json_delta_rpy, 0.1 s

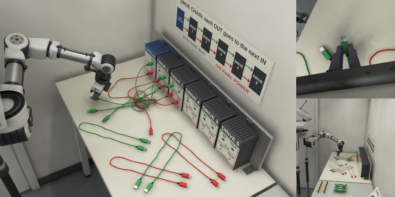R 598 282 45, -26 24 -94, 66 75 1, 14. Base. Camera 337 -820 1053, 32 66 -68, 90 -43 1

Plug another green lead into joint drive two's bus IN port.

{"arm": {"position": {"x": 10.2, "y": -1.1, "z": 13.4}, "rotation": {"roll": 0.2, "pitch": -0.1, "yaw": -5.6}, "grip": 0.00}}
